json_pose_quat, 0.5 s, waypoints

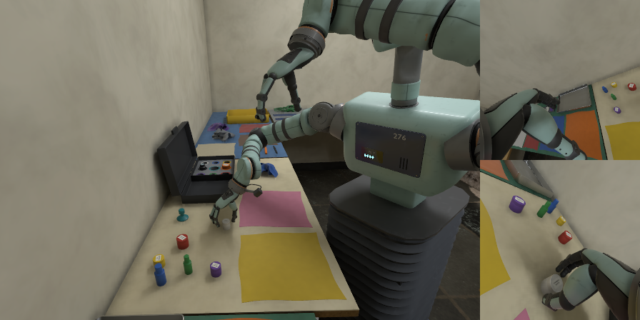R 489 -309 28, 0 0 -100, 97 -25 0, 42, tips 13 12 104, 18 67 105, 3 66 105. L 497 -39 449, 0 0 -100, -100 0 0, 81, tips 13 10 103, 18 -89 104, 3 -90 105. Base. Camera 836 326 548, -51 -77 -38, -82 56 -4
{"right": {"position": [0.489, -0.309, 0.028], "rotation": [0.001, 0.791, 0.612, 0.002], "gripper": 0.042, "thumb": [0.013, 0.012, 0.104], "index": [0.018, 0.067, 0.105], "middle": [0.003, 0.066, 0.105]}, "left": {"position": [0.497, -0.039, 0.449], "rotation": [0.000, 0.707, -0.707, -0.002], "gripper": 0.081, "thumb": [0.013, 0.010, 0.103], "index": [0.018, -0.089, 0.104], "middle": [0.003, -0.090, 0.105]}, "base": [0.000, 0.000, 0.000]}

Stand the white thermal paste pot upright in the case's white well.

{"right": {"gripper": 0.031, "thumb": [0.013, 0.017, 0.104], "index": [0.018, 0.061, 0.105], "middle": [0.003, 0.060, 0.105]}, "left": {"position": [0.497, -0.039, 0.448]}}
